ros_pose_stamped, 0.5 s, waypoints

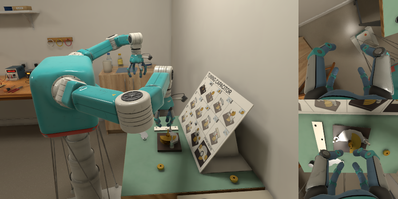R 393 -308 954, 0 0 -100, -86 -52 0, 35, tips 0 -25 123, 24 0 123, 0 24 123, -24 0 123. L 400 162 1049, 0 0 -100, 17 -98 0, 80, tips 0 46 123, 47 0 124, 0 -47 124, -47 0 124. Base. Camera 123 -1006 1376, 26 88 -39, 95 -30 -3
right_pose: {position: {x: 0.3927, y: -0.3077, z: 0.9544}, orientation: {x: -0.871, y: 0.492, z: 0.001, w: 0.001}}
right_gripper: {position: 0.0355}
right_thumb: {thumb_x: 0.0000, thumb_y: -0.0248, thumb_z: 0.1225}
right_index: {index_x: 0.0244, index_y: 0.0000, index_z: 0.1227}
right_middle: {middle_x: 0.0000, middle_y: 0.0241, middle_z: 0.1228}
right_ring: {ring_x: -0.0244, ring_y: 0.0000, ring_z: 0.1230}
left_pose: {position: {x: 0.4005, y: 0.1616, z: 1.0494}, orientation: {x: 0.996, y: 0.087, z: 0.001, w: 0.002}}
left_gripper: {position: 0.0796}
left_thumb: {thumb_x: 0.0000, thumb_y: 0.0465, thumb_z: 0.1233}
left_index: {index_x: 0.0466, index_y: 0.0000, index_z: 0.1236}
left_middle: {middle_x: 0.0000, middle_y: -0.0466, middle_z: 0.1236}
left_ring: {ring_x: -0.0466, ring_y: 0.0000, ring_z: 0.1236}
base: {forward: 0.0000, left: 0.0000, turn_left: 0.000}

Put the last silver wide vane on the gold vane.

right_pose: {position: {x: 0.3198, y: -0.2584, z: 0.8861}, orientation: {x: -0.943, y: 0.331, z: 0.006, w: -0.005}}
right_gripper: {position: 0.0373}
right_thumb: {thumb_x: 0.0000, thumb_y: -0.0253, thumb_z: 0.1235}
right_index: {index_x: 0.0255, index_y: 0.0000, index_z: 0.1233}
right_middle: {middle_x: 0.0000, middle_y: 0.0256, middle_z: 0.1233}
right_ring: {ring_x: -0.0252, ring_y: 0.0000, ring_z: 0.1230}
left_pose: {position: {x: 0.4003, y: 0.1615, z: 1.0494}, orientation: {x: 0.996, y: 0.087, z: 0.001, w: 0.002}}
left_gripper: {position: 0.0802}
left_thumb: {thumb_x: 0.0000, thumb_y: 0.0464, thumb_z: 0.1234}
left_index: {index_x: 0.0469, index_y: 0.0000, index_z: 0.1237}
left_middle: {middle_x: 0.0000, middle_y: -0.0469, middle_z: 0.1237}
left_ring: {ring_x: -0.0469, ring_y: 0.0000, ring_z: 0.1237}
base: {forward: -0.0001, left: 0.0000, turn_left: 0.000}
